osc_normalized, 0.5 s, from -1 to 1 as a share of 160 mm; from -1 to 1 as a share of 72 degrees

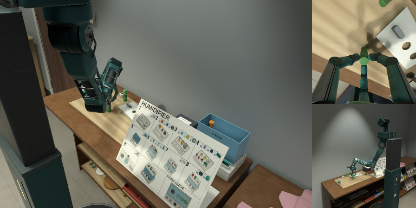R 398 303 89, 0 0 -100, 4 -100 0, 26, tips 0 -21 153, 19 11 153, -18 10 153. Base. Camera -241 -630 752, 64 56 -52, 68 -73 5

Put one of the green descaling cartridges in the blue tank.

[0.000, 0.000, 0.000, 0.000, 0.000, 0.000, 0.93, 0.000, 0.064, -0.027, -0.080, -0.042, -0.038, 0.077, -0.046, -0.038, 0.000, 0.000, 0.000]
